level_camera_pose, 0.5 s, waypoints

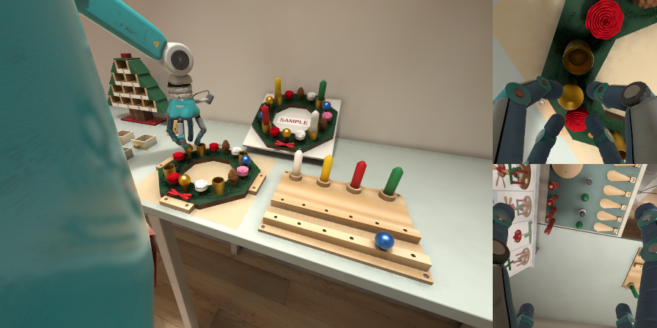R 512 -92 -59, 0 100 0, -55 0 83, 126, tips 0 -73 123, 72 0 123, 0 72 123, -72 0 123. L -168 254 551, -1 100 1, 100 1 -1, 33, tips 0 24 123, 24 0 123, 0 -23 123, -23 0 123. Base. Head 57 31. Camera 314, 0 51 86, 100 0 0
R628477235500600500445500583126t500500500i500500500m500500500r500500500 L458564388499600501600501499033t500500500i500500500m500500500r500500500 B500500500 E500500

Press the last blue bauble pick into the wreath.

L476554373499600500600501498035t500501500i501500501m500499500r498500500
